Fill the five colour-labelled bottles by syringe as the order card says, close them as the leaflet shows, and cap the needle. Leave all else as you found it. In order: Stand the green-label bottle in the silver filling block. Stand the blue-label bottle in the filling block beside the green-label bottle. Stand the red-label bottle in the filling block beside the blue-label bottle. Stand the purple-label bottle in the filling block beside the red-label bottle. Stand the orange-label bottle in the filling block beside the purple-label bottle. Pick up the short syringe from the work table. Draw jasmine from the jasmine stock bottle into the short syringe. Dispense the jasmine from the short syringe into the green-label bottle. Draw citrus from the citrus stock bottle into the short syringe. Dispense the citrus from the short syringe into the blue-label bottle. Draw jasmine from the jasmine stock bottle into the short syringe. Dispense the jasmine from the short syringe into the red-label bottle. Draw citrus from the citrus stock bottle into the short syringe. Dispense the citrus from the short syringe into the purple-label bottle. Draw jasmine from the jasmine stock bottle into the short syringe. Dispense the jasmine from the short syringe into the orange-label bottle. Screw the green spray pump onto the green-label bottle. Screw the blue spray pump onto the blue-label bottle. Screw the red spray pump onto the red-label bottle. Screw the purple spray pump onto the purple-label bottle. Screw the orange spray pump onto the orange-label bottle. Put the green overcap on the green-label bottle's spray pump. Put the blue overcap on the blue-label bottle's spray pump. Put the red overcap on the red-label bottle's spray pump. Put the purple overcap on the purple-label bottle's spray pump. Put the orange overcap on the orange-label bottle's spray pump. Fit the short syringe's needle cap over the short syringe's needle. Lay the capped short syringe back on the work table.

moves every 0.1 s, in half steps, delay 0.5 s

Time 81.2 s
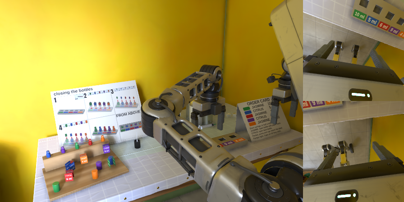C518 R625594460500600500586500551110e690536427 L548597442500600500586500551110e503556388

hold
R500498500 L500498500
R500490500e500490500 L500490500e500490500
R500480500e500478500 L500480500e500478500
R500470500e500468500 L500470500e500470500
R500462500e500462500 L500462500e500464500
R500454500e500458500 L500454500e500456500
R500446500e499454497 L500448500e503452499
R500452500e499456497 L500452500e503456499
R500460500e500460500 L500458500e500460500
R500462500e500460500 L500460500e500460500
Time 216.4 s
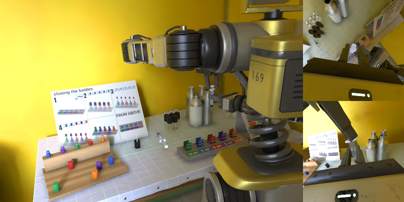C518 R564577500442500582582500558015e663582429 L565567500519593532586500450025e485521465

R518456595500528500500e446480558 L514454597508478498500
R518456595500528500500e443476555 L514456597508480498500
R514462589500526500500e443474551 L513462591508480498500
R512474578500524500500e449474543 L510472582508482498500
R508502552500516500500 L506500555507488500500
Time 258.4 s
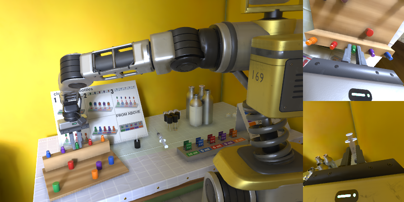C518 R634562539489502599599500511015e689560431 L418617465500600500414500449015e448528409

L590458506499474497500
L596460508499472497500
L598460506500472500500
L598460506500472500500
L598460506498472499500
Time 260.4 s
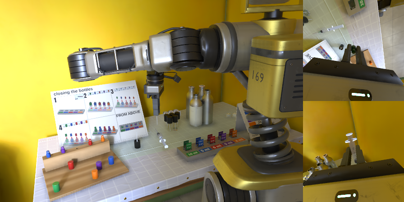C518 R634562539489502599599500511015e689560431 L505588470499600500482500402015e451528423

L524534500500492500500
L507520500
L502506501
hold
L500500500
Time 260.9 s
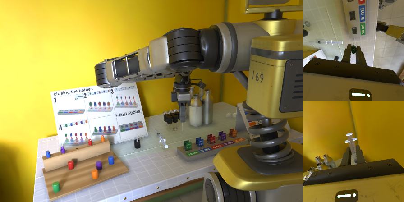C518 R634562539489502599599500511015e689560431 L531597472499600500506500400015e465539443

L500502500
L500510500
L500520500
L500526500
L500528500
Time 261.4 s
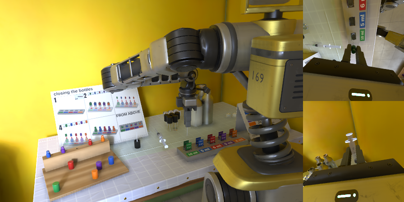C518 R634562539489502599599500511015e689560431 L534602472499600500509500400015e468543445

L500534500
L500540500
L500542500
L499536502501500498500
L500526500
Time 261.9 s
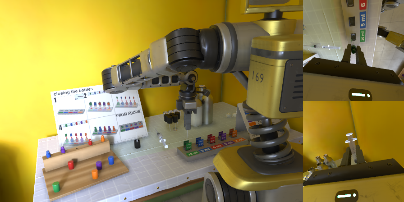C518 R634562539489502599599500511015e689560431 L534606472499600500509500400015e468544444

L500516500500508500500e502498504
L502510501500546500500e502488511
L500512500500586500500e501484513
L498512499499606502500
L497514498499610502500
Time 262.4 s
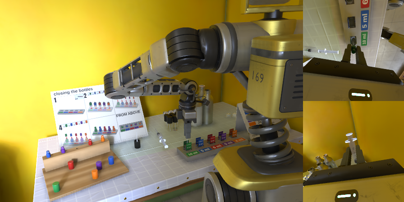C518 R634562539489502599599500511015e689560431 L534616473500600500509500400015e469548443

L497514501500612500500
L496514499500612500500
L497514501502612501500e504480515
L497514501502612501500e506478516
L497514501500610500500e505480513
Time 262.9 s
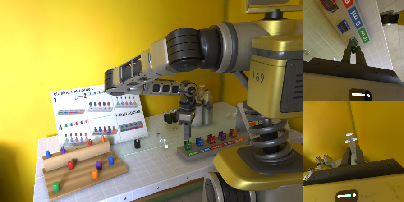C518 R634562539489502599599500511015e689560431 L534617473500600500457500410015e470545445

L497514501500610500500e505480513
L497514501500612500500
L499514502500612500500
L502504501500610500500
L500504500502610501500
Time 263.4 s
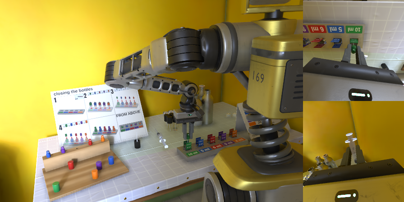C518 R634562539489502599599500511015e689560431 L534617473500600501400500491015e470539449

L500504500502610501500
L500504500500610500500e510474517
L500504500500610500500
L500504500500612500500
L500504500500612500500
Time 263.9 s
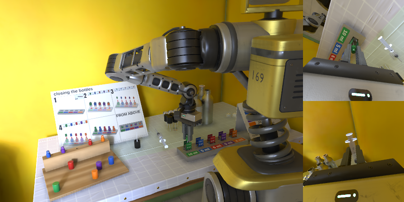C518 R634562539489502599599500511015e689560431 L534618473501600500442500581015e471534452

L500504500501610498500
L501504498501610498500e513478513
L499504497500610500500
L498504499500610500500e505498503
L498504499500610500500
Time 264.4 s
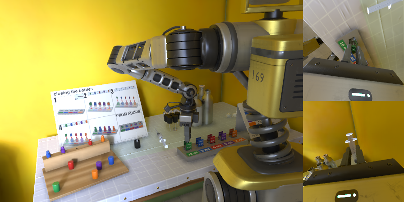C518 R634562539489502599599500511015e689560431 L534619473500600500540500592015e474528456

L498504499500610500500e500502500
L498504499500612500500
L498504499500610500500
L498504499500602500500
L498504499500564500500
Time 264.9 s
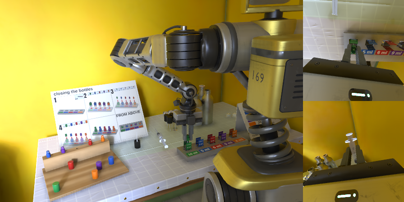C518 R634562539489502599599500511015e689560431 L534619473500600500599500512015e476523459

L498504499500524500500
hold
hold
L498504499499500502510
L498504499499500502507
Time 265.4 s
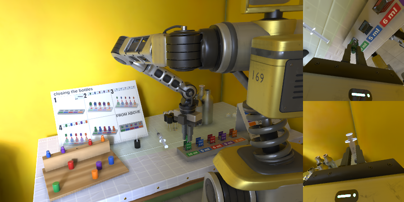C518 R634562539489502599599500511015e689560431 L534619473500600500563500422015e478521460

hold
hold
L502498501501492498500
L502498501501452498500
L500496500500410500500
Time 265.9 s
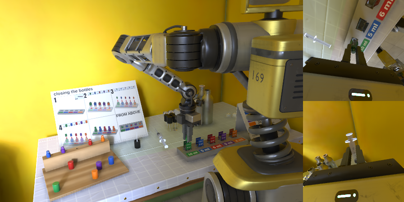C518 R634562539489502599599500511015e689560431 L534619472499600500554500416025e478520461

L500498500500392500500
L500500500500388500500
L500500500498386499500
L500500500498386499500
L500500500500388500500e494516491
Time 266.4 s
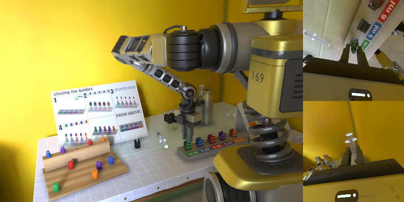C518 R634562539489502599599500511015e689560431 L534619473500600500566500425022e477521460

L502500501500388500500
L502500501500388500500
L500502500500388500500
L500500500500388500500
L500500500500388500500
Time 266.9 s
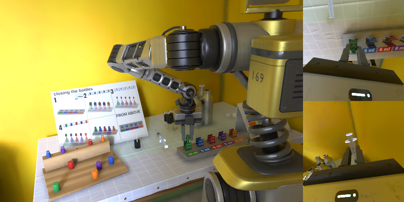C518 R634562539489502599599500511015e689560431 L534619473500600499598500520022e473528456

L500500500500388500500e496522488
L502500501500388500500
L502500501500388500500
L500500500500386500500e496518488
L500500500500386500500
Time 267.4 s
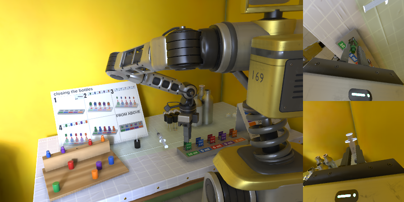C518 R634562539489502599599500511015e689560431 L534619473500600500520500598022e471535452

L500500500500388500500
L500502500500388500500
L500500500500388500500
L500500500500388500500e501518488
L500500500500388500500
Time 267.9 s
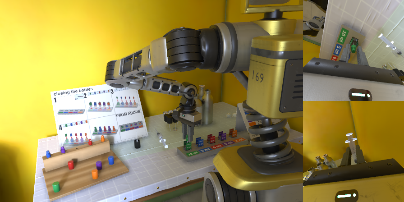C518 R634562539489502599599500511015e689560431 L534619473500600500432500573022e470540449

L500500500500388500500
L500500500500388500500
L500500500500388500500e502520487
L500500500498394499486
L500500500500434500500
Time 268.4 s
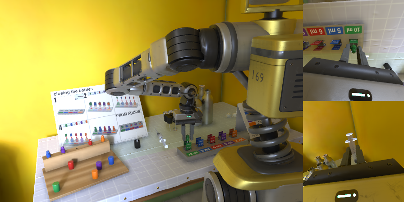C518 R634562539489502599599500511015e689560431 L534619473500600500403500476022e470546445

L500502500500478500500
hold
L500500500500500500500
hold
L500500500500508500500
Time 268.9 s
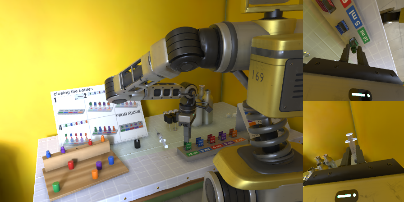C518 R634562539489502599599500511015e689560431 L534619473500600500472500404022e470552441

L500500500500548500500
L500502500500588500500
L500502500500608500500e498476518
L500502500500612500500
L500502500500612500500
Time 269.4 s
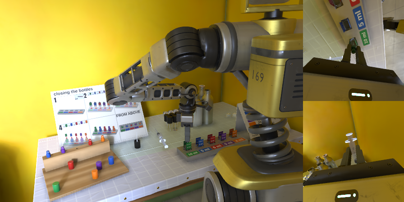C518 R634562539489502599599500511015e689560431 L534619473500600500482500402015e470553440

L500502500500612500500
L500502500502612501500e500474517
L500502500502612501500
L499502502500612500500
L499502502500612500500
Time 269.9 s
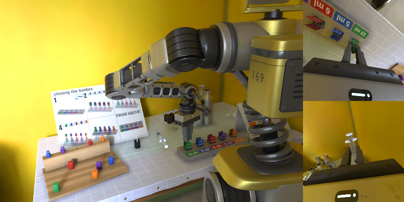C518 R634562539489502599599500511015e689560431 L534619473500600500418500442015e470548444

L499502502502612501500
L499502502502612501500
L499502502500612500500e505472518
L499502502500612500500
L501502503503612499500
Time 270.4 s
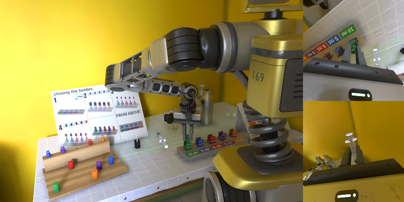C518 R634562539489502599599500511015e689560431 L534619473500600500410500543015e470542448

L501502503503612499500
L501502503503612499500
L500502500502612501500
L500502500500612500500e510474517
L500502500500612500500
